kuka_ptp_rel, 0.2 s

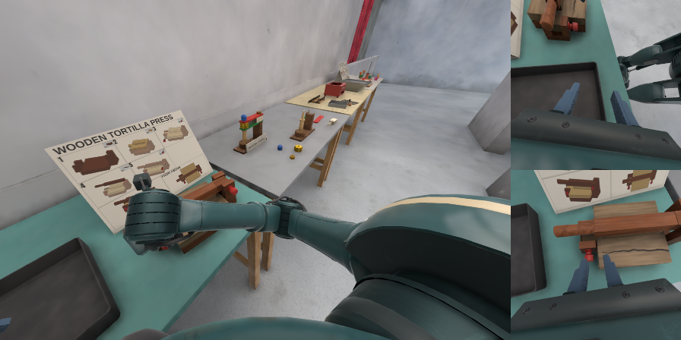R joints 50 8 -60 120 -159 115 52, 429 10 134, 59 7 -81, 28 -95 13, 27. L joints -9 75 10 121 113 -76 116, 342 269 132, 6 -67 -74, -100 -3 -6, 58. Torso joints 352. Base. Head -31 37. Camera 104 -46 495, 68 -42 -60, -52 -85 0

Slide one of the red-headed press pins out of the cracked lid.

R: PTP_REL {A1 4.83, A2 -0.26, A3 -4.76, A4 -4.15, A5 5.78, A6 -0.35, A7 7.56}
L: PTP_REL {A1 15.91, A2 -2.14, A3 -15.21, A4 -0.84, A5 -3.66, A6 -3.34, A7 2.32}
SET_torso({t1 0.9})
